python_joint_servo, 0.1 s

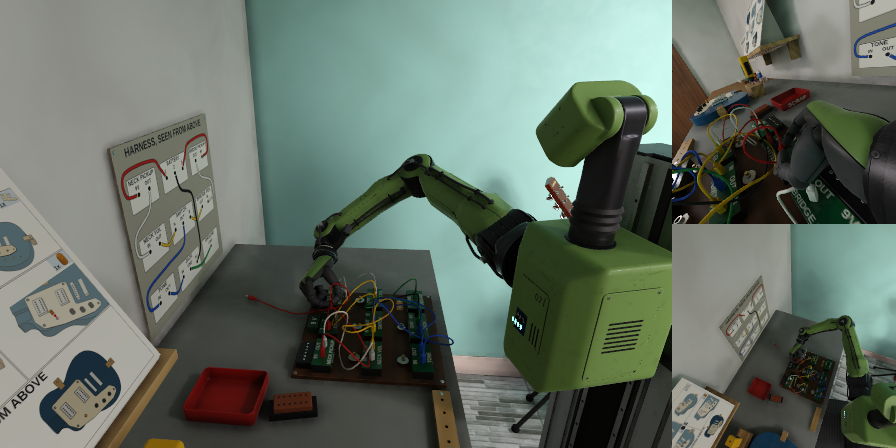R joints -34 102 92 59 124, 403 -324 848, -30 74 -61, 89 44 9, 0, tips 18 35 107, 19 54 109, 7 45 63, -10 43 55. Torso joints 514. Base. Camera 525 521 1412, -15 -91 -38, -99 17 -2
arm.servo_j([-0.595, 1.784, 1.603, 1.028, 2.172])
arm.gripper.move(0.000)
arm.move_thumb(0.018, 0.035, 0.107)
arm.move_index(0.019, 0.054, 0.109)
arm.move_middle(0.007, 0.045, 0.063)
arm.move_ring(-0.010, 0.043, 0.055)
torso.move(0.514)
base.move(0.000, 0.000, 0.000)

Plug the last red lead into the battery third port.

arm.servo_j([-0.600, 1.781, 1.602, 1.019, 2.170])
arm.move_thumb(0.020, 0.057, 0.092)
arm.move_index(0.023, 0.033, 0.093)
